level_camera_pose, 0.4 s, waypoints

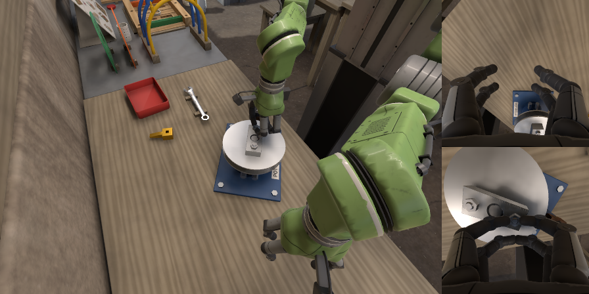R 117 483 426, 0 100 0, -22 0 98, 12, tips 18 -14 131, 18 14 131, -18 6 129, -18 -6 130. L 134 441 91, 0 100 0, -98 0 18, 62, tips 18 39 147, 18 -39 146, -18 -39 146, -18 39 146. Base. Camera 1416, 0 80 60, 100 0 0
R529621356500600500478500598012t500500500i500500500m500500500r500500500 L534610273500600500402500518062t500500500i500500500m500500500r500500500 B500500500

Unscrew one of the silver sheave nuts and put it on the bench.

R529619357500600500471500596016t500497500i500502500m500503501r500497500
